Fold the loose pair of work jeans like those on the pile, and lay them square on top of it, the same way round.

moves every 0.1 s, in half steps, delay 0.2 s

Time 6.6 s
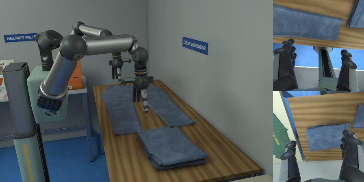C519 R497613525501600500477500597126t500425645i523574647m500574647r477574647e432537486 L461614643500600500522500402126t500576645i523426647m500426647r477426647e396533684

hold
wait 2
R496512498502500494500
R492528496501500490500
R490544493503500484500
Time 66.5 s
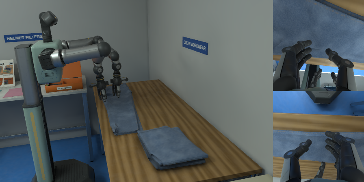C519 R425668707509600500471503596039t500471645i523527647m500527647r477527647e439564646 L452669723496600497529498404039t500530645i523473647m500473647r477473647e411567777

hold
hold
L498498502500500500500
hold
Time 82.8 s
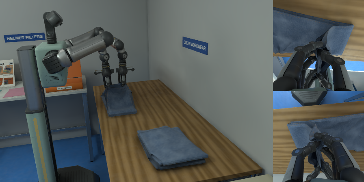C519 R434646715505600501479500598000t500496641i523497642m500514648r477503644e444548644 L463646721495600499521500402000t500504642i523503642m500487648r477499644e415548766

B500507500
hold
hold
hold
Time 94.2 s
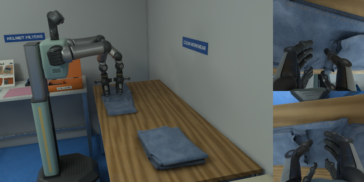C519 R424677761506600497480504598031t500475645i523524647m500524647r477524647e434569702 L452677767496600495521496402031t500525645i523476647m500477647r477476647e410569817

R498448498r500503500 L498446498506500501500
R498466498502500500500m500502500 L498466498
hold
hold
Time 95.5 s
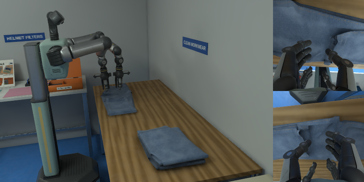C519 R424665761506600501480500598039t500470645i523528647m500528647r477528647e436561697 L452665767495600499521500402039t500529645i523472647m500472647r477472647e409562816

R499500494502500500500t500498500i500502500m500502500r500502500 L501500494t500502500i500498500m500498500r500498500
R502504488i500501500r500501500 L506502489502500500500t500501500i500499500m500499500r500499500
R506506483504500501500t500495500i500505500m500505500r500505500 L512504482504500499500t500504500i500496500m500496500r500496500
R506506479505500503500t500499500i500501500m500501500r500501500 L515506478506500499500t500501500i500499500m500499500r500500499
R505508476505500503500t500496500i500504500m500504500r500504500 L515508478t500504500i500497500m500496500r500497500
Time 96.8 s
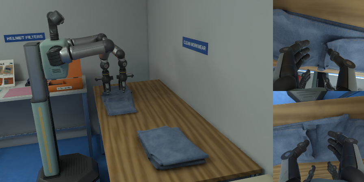C519 R428670751502600509480492598053t500464645i523535647m500535647r477535647e442564682 L461670758495600507521508402051t500535645i523466646m500466646r477467646e417565798

R498500498i500509500m500509500r500509500 Lt500510500i500490500m500490500r500490500
hold
Lt500505500r500496500
R498498500
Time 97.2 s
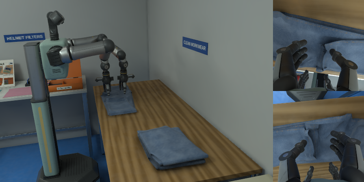C519 R429671750502600509480491598071t500455645i523544647m500544647r477544647e442564680 L462670757495600508521509403069t500544645i523457647m500457646r477457647e417566796

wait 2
R498498502 L496498497
hold
R498498500
hold
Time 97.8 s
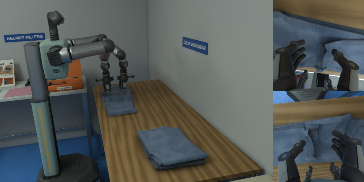C519 R429670750502600509480491598075t500453645i523546647m500545647r477546647e442564680 L462670757495600508521509403075t500547645i523455647m500455646r477455647e417565796

hold
B500497500
B500489500
B500477500
B500465500
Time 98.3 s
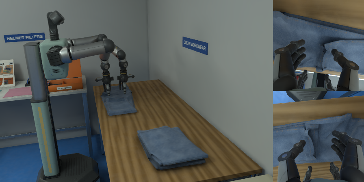C519 R429670749502600509480492598075t500453645i523546647m500545647r477546647e442564678 L462670756495600508521509403075t500547645i523455647m500455646r477455647e418565795

L500498490 B499454500
B499446500
B499439500
B500436500
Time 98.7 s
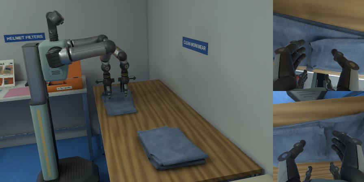C519 R433670730502600509480491598075t500453645i523546647m500545647r477546647e446564660 L466670736495600508521509403075t500547645i523455647m500455646r477455647e421566776

B500435500
B499438500
B499441500
B499448500
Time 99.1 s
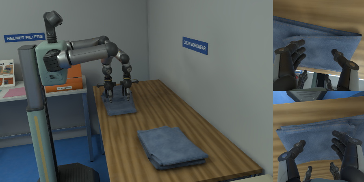C519 R439670703502600509480491598075t500453645i523546647m500545647r477546647e452564633 L472671709495600508521509403075t500547645i523455647m500455646r477455647e427566749

B500457500
B500466500
B500477500
B500490500
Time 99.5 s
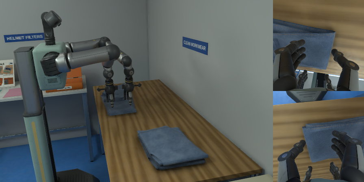C519 R442670684502600510480491597075t500453645i523546647m500545647r477546647e455564617 L475670691495600509521509403075t500547645i523455647m500455646r477455647e430565733

hold
hold
hold
hold
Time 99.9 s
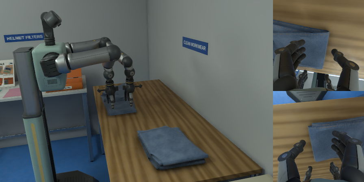C519 R443670681502600509480491598075t500453645i523546647m500545647r477546647e456564611 L476670687495600508521509403075t500547645i523455647m500455646r477455647e431566727

hold
hold
hold
hold
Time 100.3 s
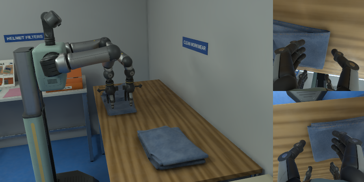C519 R443670681502600509480491598075t500453645i523546647m500545647r477546647e456564611 L476670687495600508521509403075t500547645i523455647m500455646r477455647e431566727

R498504500 L498504502
R498510498 L498510500
R498518498 L498518498
R498524498 L498522498
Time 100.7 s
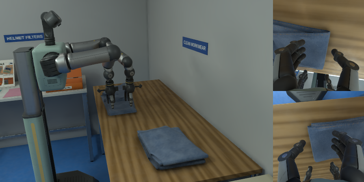C519 R443671681502600509480491598075t500453645i523546647m500545647r477546647e456564611 L476671688495600508521509403075t500547645i523455647m500455646r477455647e432566727

R498526498 L498526500
R498526500 L498526500
R496526499 L498524500
R498524498 L498524500
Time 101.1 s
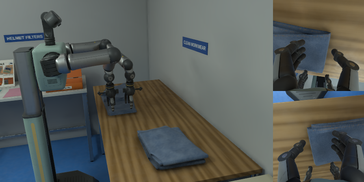C519 R443677681502600509480491598075t500453645i523546647m500545647r477546647e457568612 L476677687495600508521509403075t500547645i523455647m500455646r477455647e432569726

R498524498 L496526497500502500500
R498524498 L498524498
R498520498 L498518500
R498514498 L498514502
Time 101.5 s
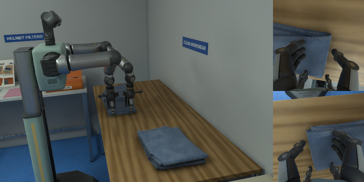C519 R443683681502600509480491598075t500453645i523546647m500545647r477546647e457573613 L476683687495600508520509402075t500547645i523455647m500455646r477455647e433574725

hold
hold
hold
hold
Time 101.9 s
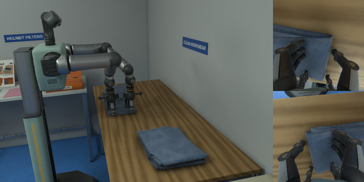C519 R443685681502600509480491598075t500453645i523546647m500546647r477546647e457575613 L476685687495600508520509402075t500547645i523455647m500455646r477455647e433575724

R498500500
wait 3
L498500500
R498502500 L498502500
L496504499
R498504500 L498504500
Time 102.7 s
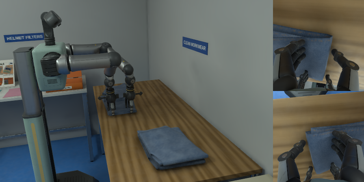C519 R443685681502600509480491598075t500453645i523546647m500546647r477546647e457575613 L476685687495600508520509402075t500547645i523455647m500455646r477455647e433575724

R498504500 L498504500
L496504499
R498502500 L498504500
L498502500498500500500
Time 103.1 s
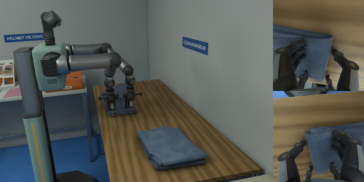C519 R443686681502600510480491598075t500453645i523546647m500546647r477546647e457575613 L476686687495600508520509402075t500547645i523455647m500455646r477455647e433576724

R498502500 L498502500r500499500
R498502500i500499499
Lm500499501
R498504500 L498504502
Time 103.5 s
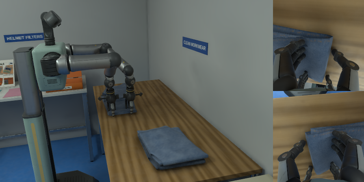C519 R443686681502599510480491597074t500453645i523546647m500545647r477546647e457576613 L476687687495600508520509402075t500547645i523455646m500454646r477454646e433576724

hold
R498502500
hold
Ri500500501
Rm500501500
hold
Lm500499500
L498502502500500500500
R498502500500502502500t500501500m500499500r500499500 L498502502502500500500m500500499r500501501
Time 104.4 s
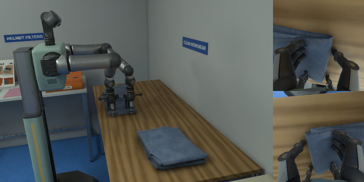C519 R443686681502599510480490597075t500453645i523546647m500545646r477545647e457576613 L476687687495600508520509402075t500547645i523454646m500454647r477454646e433576724

R498502500502502502500 L498502502504500501500t500499500i500501500r500501500
R498504502t500505500i500498500m500497500r500498500 L497504504t500495500i500503500m500502500r500503500
R497504505500500500500t500502500m500498500r500498500 L494504507t500488499i500506500m500506500r500506500
R496502507500500500500t500504500i500495500m500495500r500495500 L494502509502500500500t500482498i500510500m500509500r500509500
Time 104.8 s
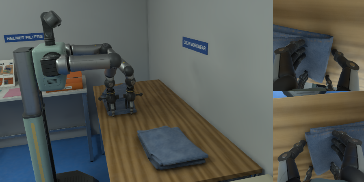C519 R443686681501599511481489597074t500454645i523545647m500545646r477545646e457576612 L476687687494599511520511403075t500547645i523455646m500455646r477455647e433576722

R497502505502500500500t500505500i500495500m500495500r500495500 L496502509t500481497i500511499m500510499r500511499
R497502505i500495500m500495500r500495500 L497502505502500500500t500483497i500512499m500511499r500512499
R497502505t500505500i500495500m500495500r500495500 L497502504502500500500t500488498i500511499m500511500r500511499
R497502505502500500500t500505500i500495500m500495500r500495500 L497502504t500494500
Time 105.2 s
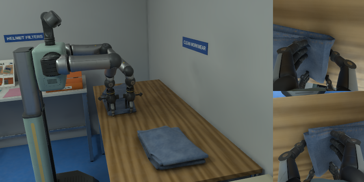C519 R443686682501599513480488597066t500457645i523540647m500540646r477540646e457577611 L476687689494599512520513403052t500531643i523463646m500462646r477462646e433576722

R497504504t500505500i500495500m500495501r500495501 L497502505502500500500t500498501i500506500m500507500r500507500
R497504504502502500500t500505500i500495500m500496501r500495501 L497504505t500500501
R497504505t500505500i500495500m500495500r500495500 L497504505502500500500t500501501m500504500r500503500
R497504505504500501500t500505500i500495500m500495500r500495500 L497502505502500500500t500504502i500499501m500499501r500500501
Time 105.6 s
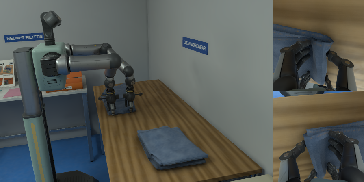C519 R442686683501599514481486597056t500461645i523535647m500535647r477535647e457577611 L475687690494599514519515403039t500526643i523471646m500469646r477470646e433576722

R499502506t500505500i500495500m500495500r500495500 L497502505502500500500i500500501m500502501r500501501
R499504504504500501500t500506500i500495500m500495500r500495500 L497504505504500501500t500498500m500501500r500501500
R497504505504500501500i500495500m500495500r500495500 L494504507504500501500t500492498i500503499m500503499r500503499
R497504505504500501500t500506500i500495500m500495500r500495500 L494504509504498501500t500487497i500506499m500506499r500506499
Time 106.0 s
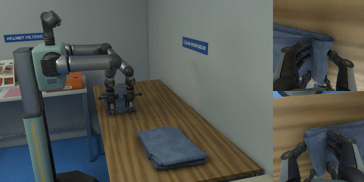C519 R442686684500599516481484597049t500464645i523531647m500531647r477531647e457577611 L475687691493599516519517403041t500529645i523471647m500470646r477471647e433576721

R499504506504500501500i500495500m500495500r500495500 L496502511504498501500t500481494i500509498m500509498r500509498
R498502508506500501500t500506500i500495500m500495500r500495500 L496502509504500501500t500480493i500510498m500511498r500511498
R496502507506500501500t500508500i500494500m500495500r500494500 L494502507504500501500t500483494i500510498m500510498r500510498
R497504505506502501500t500511500i500495500m500495500r500494500 L495502505506500501500t500488496i500509498m500509498r500509498
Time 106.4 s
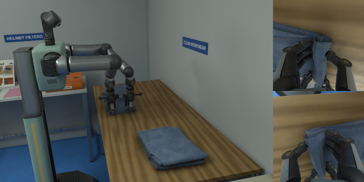C519 R442686685500598519481481596042t500467645i523526647m500527647r477527647e457578610 L475687692493598518520520404026t500518642i523477645m500475645r477476645e434576720

R497504505506502501500t500512500i500495500m500495500r500494500 L497504505506500501500t500491498m500509499r500509499
R495502505508500502500t500506500i500495500m500495500r500494500 L497504505506500501500i500507499m500509499
R497502505508500502500t500506500i500495500m500494500r500494500 L497502505506500501500t500490497i500507499m500510499r500508499
R497502505506500501500t500506500i500495500m500494500r500494500 L496504507506500501500t500489496i500508498m500511497r500509497
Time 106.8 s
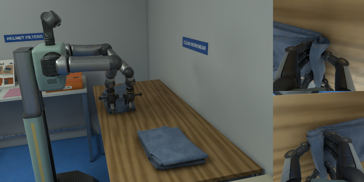C519 R442686687499597523481478596030t500475645i523521647m500523647r477522647e458579608 L474687693492597522519524405014t500510640i523483645m500478645r477481645e434576718

R497504505506500501500i500495499m500494499r500494499 L496504507506500501500t500488495i500508498m500511497r500509497
R497504505506500501500t500507499m500493499r500494499 L496502509i500509498m500511497r500509497
R497502505t500501499i500496499r500494499 L496504509504500499500t500488495
Rt500508497i500496499r500495498 Lm500511497
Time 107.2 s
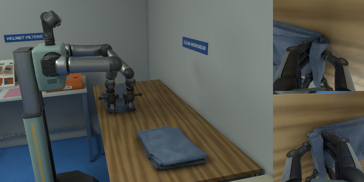C519 R442686687498596528481472594022t500478646i523515647m500518647r477517647e458580605 L474687694491596526519528406013t500510641i523484645m500480646r477484645e434577715

Rt500516494i500492498m500492497r500491497 L497502505r500508498
Rt500524490i500489496m500488495r500488495 Lt500487495i500508497m500512497
R498504502 L499504506
Rt500519492r500489496 Li500508497r500508497
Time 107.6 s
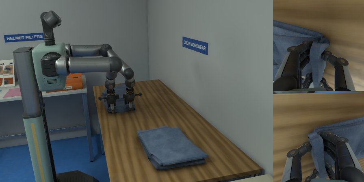C519 R442686688498596528481472594013t500484643i523511646m500515646r477514646e458580604 L474687694491596528519529406013t500510641i523485645m500480646r477485645e434577714

Ri500492497m500488496 L497504505t500486494m500512496r500509497
Li500509497
R496504501r500489496
L498504508
hold
R496504501 L497502505
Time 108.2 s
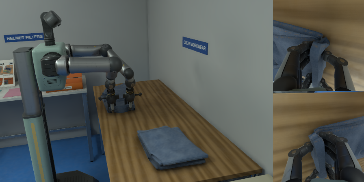C519 R442686688498596529481472594013t500486643i523510645m500516647r477513646e458580605 L474687694491596528519529406012t500510641i523485646m500480646r477485645e434577714

L497502505500498500500
L499504506
Lm500513496
L497504505500500500500
hold
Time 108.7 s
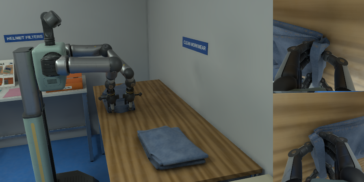C519 R442686688498596529481472594013t500486643i523510645m500516647r477513646e458581605 L474687695491596528519529406012t500510641i523486645m500480646r477485645e434577715

hold
R496496497 L500496502
R497488493 L498488498498500500500
R498478489498500502500 L499478494
R499470484496500501500t500517492i500492497r500489496 L500468488496500499500
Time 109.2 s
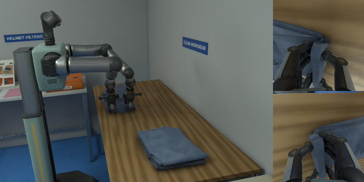C519 R442685688498596529481472594012t500486643i523510645m500516647r477513646e458580604 L474686694491596527519529406012t500510642i523486645m500481646r477486645e434576715

R502464480496500499500m500487495 L502462482r500508497
R500462478496500499500 L500460480496500499500t500486493i500508497
R503460476496500499500 L500458478e500472492
R503460476496500499500r500489496 L502458478496500499500e499466485
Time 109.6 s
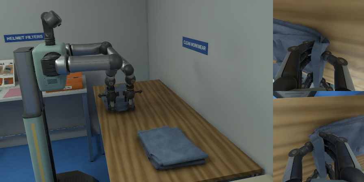C519 R443679685498596527481473595012t500487643i523510645m500516647r477513646e459576602 L474680692491596525519526405011t500510642i523486645m500481646r477486645e434572716

R503458476496500499500 L503458476e497464483
R503458476494500499500 L501458476496500499500
R503456474494500499500 L503456474494498499500
R504454472494500499500e495460483 L503454474494498499500e497470487
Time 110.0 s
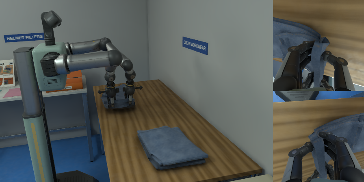C519 R444669679498597523481477595011t500487643i523510645m500516647r477512646e459568597 L476670686492597522519523405011t500510642i523486645m500481646r477486645e433563714

R504454470494500499500 L504456472496500499500e494464480
R502454470494500499500i500492497 L502454470496500499500e494468480
R502454468494500499500t500517492 L502452468494500499500
R504452468494500499500 L504452468494500499500
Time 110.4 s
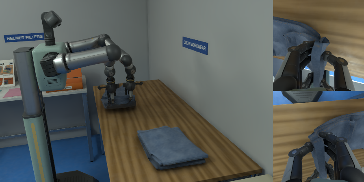C519 R445661674499598520480480596011t500487643i523510645m500516647r477512646e458561594 L477661680493598519519520404011t500510642i523487645m500481646r477486645e433558712

R507450467494500499500 L504452468494500499500
R505450464494500499500 L505450464494500499500e497488483
R506450462494502499500 L504448462494500499500
R504450462494500499500 L504448462496500499500
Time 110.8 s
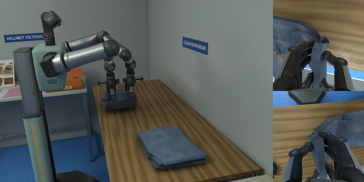C519 R447651666500599516480484597011t500487643i523509645m500516647r477512646e457554588 L478651673493599514520515403011t500510642i523487645m500481646r477486645e431552709

R504448462494500499500 L504448462496500499500
R504446460494500499500 L504448460494500499500
R506444458494500499500e478460467 L506444458495500497500i500508497
R506442458494500499500i500492497 L507444456494500499500
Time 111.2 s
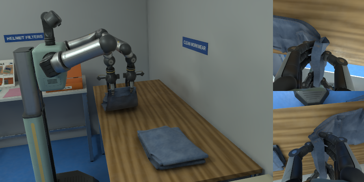C519 R448640658501599512480488597011t500487643i523509645m500516647r477512646e454547580 L480640665494599511520512403011t500510642i523487645m500481646r477486645e430548704

R507442456494500499500e474460468 L505444456494500499500
R507444456494500499500e467450471 L505444456494500499500
R505442454492500498500e463450470 L505440454494500499500
R505442454492502500500r500490496e461452470 L505442456494500499500
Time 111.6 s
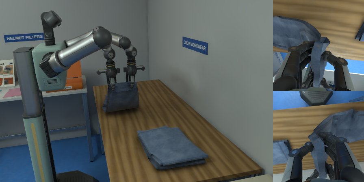C519 R451628648502600508480492598011t500487643i523509645m500516647r477511646e449538572 L482628655495600507520507402011t500510642i523487645m500481646r477486645e428543697

R503452464e464458478 L502458468
R503464474496500499500e473470484 L501478486t500485493
R500480488e489488494 Lm500512496
Re498496500 Lr500508498
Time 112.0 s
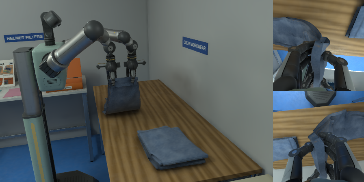C519 R452617639502600505480496598011t500487643i523509645m500516647r477511646e440528565 L483618646496600504520504402011t500510642i523487645m500481646r477487645e425540686

Li500508497
hold
Lr500508497
Li500509497m500513496
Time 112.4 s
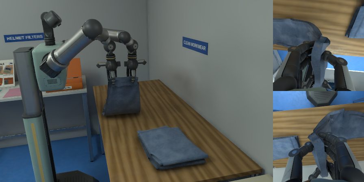C519 R453616638502600504480497598011t500487643i523509645m500516647r477511646e438526564 L484618646495600503520504402011t500510642i523487645m500481646r477487645e424540685

L494498501
L493498503t500484492
hold
hold
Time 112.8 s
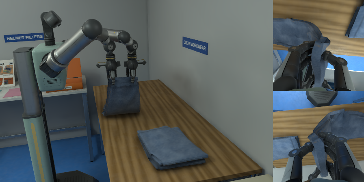C519 R453616638502600504480497598011t500487643i523509645m500516647r477511646e438526564 L483618646495600504519504402011t500510642i523487645m500482646r477487645e424540685

hold
hold
hold
hold
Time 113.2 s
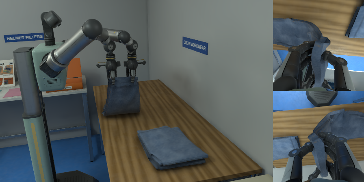C519 R453616638502600504480497598011t500487643i523509645m500516647r477511646e438526564 L483618646496600504520504402011t500510642i523488645m500482647r477487645e424540686

hold
hold
hold
hold
